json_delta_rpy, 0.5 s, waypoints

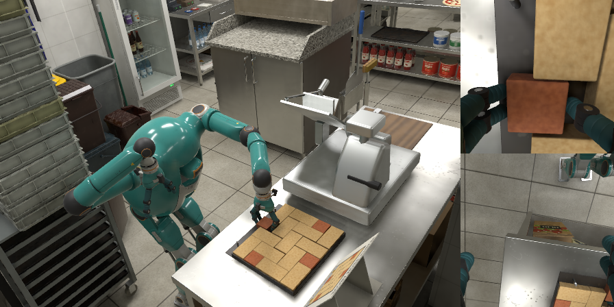R 271 -359 262, 0 0 -100, 0 100 0, 126, tips 0 -75 146, 12 74 147, -12 74 147. L 561 -105 26, 0 0 -100, 97 -25 0, 56, tips 0 36 145, 12 -37 146, -12 -37 146. Base. Camera 1128 -1155 1190, -46 69 -56, 87 48 -12

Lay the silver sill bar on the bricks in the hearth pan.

{"right": {"index": {"index_x": 0.0, "index_y": -0.1, "index_z": 0.0}}, "left": {"position": {"x": -0.8, "y": 1.0, "z": 8.0}, "rotation": {"roll": -2.0, "pitch": -8.8, "yaw": 0.1}, "grip": 0.46, "thumb": {"thumb_x": 0.0, "thumb_y": 1.8, "thumb_z": 0.0}, "index": {"index_x": 0.0, "index_y": -0.7, "index_z": 0.0}, "middle": {"middle_x": 0.0, "middle_y": -0.7, "middle_z": 0.0}}, "base": {"forward": 0.1, "left": 0.1, "turn_left": 0.0}}
